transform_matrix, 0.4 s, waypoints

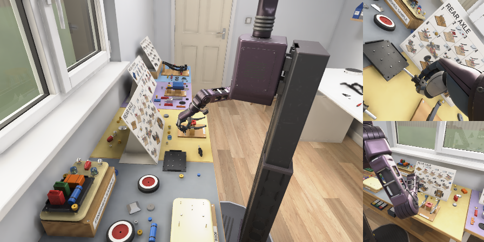R 349 -86 113, 1 -1 -100, 85 52 0, 15, tips 12 27 104, 20 55 105, 5 54 105, -8 35 48, -18 35 44. Base. Camera 15 840 734, 31 -81 -50, -93 -37 3
matrix: -0.523 0.852 0.009 0.349 0.852 0.523 -0.011 -0.086 -0.014 0.002 -1.000 0.113; gripper: 0.015; thumb: 0.012 0.027 0.104; index: 0.020 0.055 0.105; middle: 0.005 0.054 0.105; ring: -0.008 0.035 0.048; little: -0.018 0.035 0.044
base: 0.000 0.000 0.000

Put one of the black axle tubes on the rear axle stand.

matrix: -0.523 0.852 0.009 0.349 0.852 0.523 -0.009 -0.085 -0.012 0.003 -1.000 0.113; gripper: 0.001; thumb: 0.014 0.041 0.099; index: 0.019 0.048 0.103; middle: 0.005 0.046 0.102; ring: -0.008 0.034 0.048
base: 0.008 -0.044 -0.156
